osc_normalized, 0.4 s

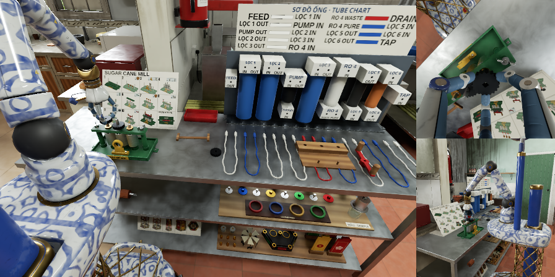R 431 87 168, 1 -1 -100, 93 37 0, 44, tips 0 -30 146, 25 15 146, -26 15 146. Base. Camera -315 -447 649, 80 9 -59, 11 -99 0

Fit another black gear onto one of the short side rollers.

[0.001, -0.004, -0.077, 0.000, 0.000, 0.000, 0.59, 0.000, 0.000, 0.000, 0.000, 0.000, 0.000, 0.000, 0.000, 0.000, 0.000, 0.000, 0.000]
